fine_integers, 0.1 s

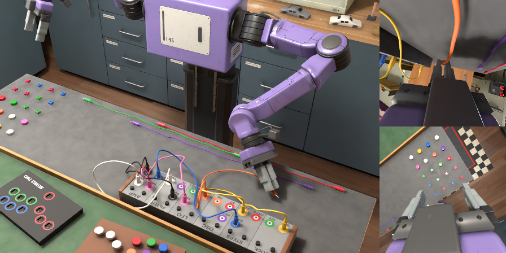R 355 -476 247, 39 -19 -90, -43 -90 0, 94. L 484 477 41, 44 64 -63, -86 49 -11, 10. Base. Camera 1394 691 972, -70 -37 -62, -46 89 0
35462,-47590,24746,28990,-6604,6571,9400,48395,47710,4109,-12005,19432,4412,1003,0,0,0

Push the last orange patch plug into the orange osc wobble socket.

35435,-47638,24760,28995,-6608,6572,9400,48550,47588,7522,-14427,18557,3256,0,10,-2,1
